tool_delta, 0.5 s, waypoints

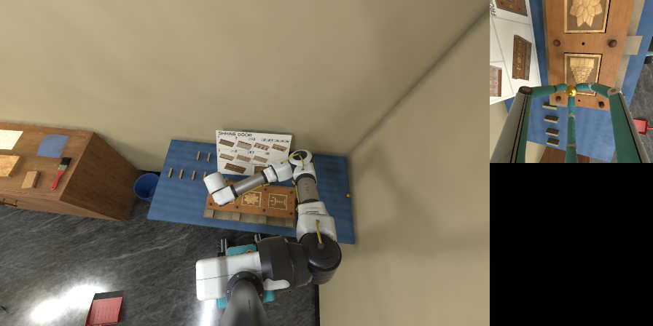R -133 1111 363, -2 98 21, -57 16 -80, 21, tips 0 -16 199, 14 9 200, -15 8 200. Base. Camera 1233, 0 90 43, 100 0 0

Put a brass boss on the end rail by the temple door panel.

R459540509499499498485t500503499i495497498m505497499 B500500500
